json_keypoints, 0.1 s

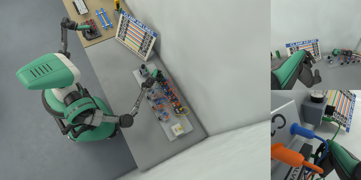R 742 -228 84, 81 -38 -44, 42 91 0, 0, tips 15 35 106, 18 56 109, 7 45 63, -10 43 56, -22 42 51. L 409 257 323, 9 -70 -70, -98 9 -20, 12, tips 17 -28 106, 17 -67 108, 7 -44 74, -10 -40 66, -21 -39 59. Base. Camera 162 -627 1425, 22 29 -93, 81 -59 0
{"right": {"points": [644.3, -182.8, 137.5, 737.7, -237.3, 84.5, 746.3, -218.9, 84.5], "thumb": [14.7, 35.4, 106.0], "index": [18.3, 56.4, 109.0], "middle": [6.8, 45.1, 62.7], "ring": [-9.8, 43.2, 56.5], "little": [-21.8, 41.7, 51.2]}, "left": {"points": [399.1, 341.9, 407.9, 393.6, 258.8, 320.1, 425.1, 256.0, 326.7], "thumb": [17.1, -27.9, 106.1], "index": [17.2, -66.7, 107.9], "middle": [6.5, -43.7, 73.9], "ring": [-9.8, -40.3, 65.8], "little": [-21.3, -39.1, 59.4]}, "base": [0.0, 0.0, 0.000]}

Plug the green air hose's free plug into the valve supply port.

{"right": {"points": [645.0, -184.2, 122.9, 737.8, -238.9, 69.1, 746.2, -220.8, 69.0], "thumb": [21.0, 57.6, 92.2], "index": [23.9, 34.2, 92.8], "middle": [6.8, 45.2, 62.9], "ring": [-9.8, 43.3, 56.3], "little": [-21.4, 41.7, 51.1]}, "left": {"points": [400.9, 341.3, 407.6, 395.3, 258.2, 319.7, 426.7, 255.4, 326.2], "thumb": [17.0, -27.8, 106.1], "index": [16.8, -66.5, 107.9], "middle": [6.5, -43.8, 74.1], "ring": [-9.9, -40.4, 65.3], "little": [-20.8, -39.6, 59.5]}, "base": [-0.1, 0.0, 0.000]}
